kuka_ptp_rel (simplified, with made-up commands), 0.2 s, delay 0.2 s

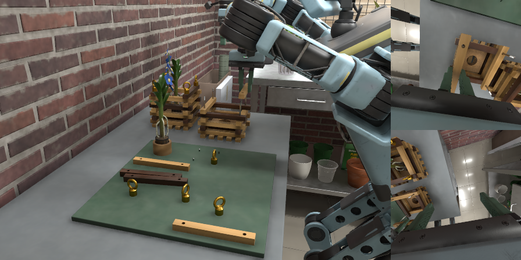R joints 158 41 -103 80 -64 106 -140, 534 -284 287, 0 0 -100, 0 -100 0, 110. L joints 148 14 -95 104 -64 85 -1, 405 -4 164, 0 0 -100, 100 1 0, 17. Torso joints 357. Base. Camera 253 1066 433, 27 -89 -36, -96 -29 0

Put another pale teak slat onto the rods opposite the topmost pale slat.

L: PTP_REL {A1 -0.26, A2 0.12, A3 -0.23, A4 0.39, A5 -0.34, A6 -0.32, A7 0.17}
L: GRIP(0.0)
